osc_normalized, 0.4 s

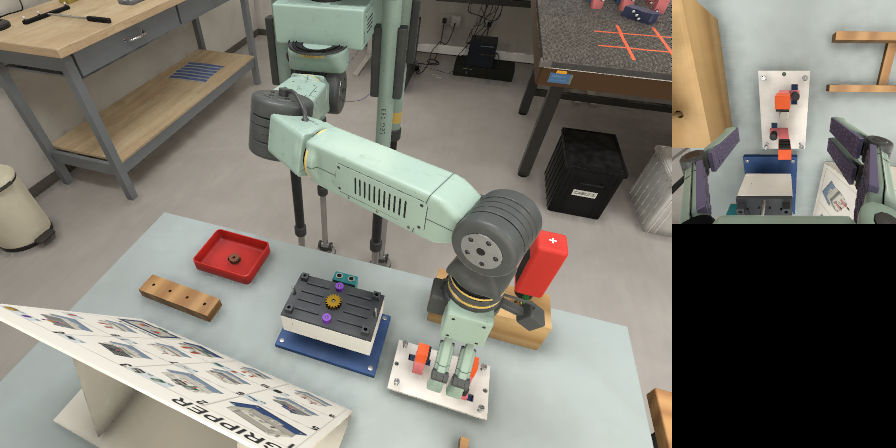R 750 363 101, 0 -1 -100, 100 -5 0, 106. Base. Camera 1063 290 631, -69 -21 -70, -28 96 -2

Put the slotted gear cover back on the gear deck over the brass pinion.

[-0.001, 0.002, -0.303, 0.013, 0.004, 0.014, -0.59, 0.000, 0.000, 0.000]
